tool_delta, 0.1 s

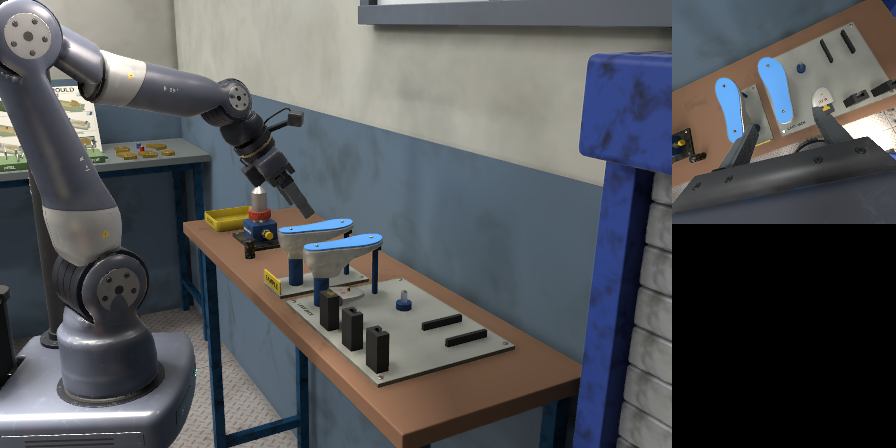R -68 315 1160, 52 83 21, 36 1 -93, 80. Base. Camera 1389, 0 29 96, 100 0 0

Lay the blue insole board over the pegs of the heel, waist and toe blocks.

done
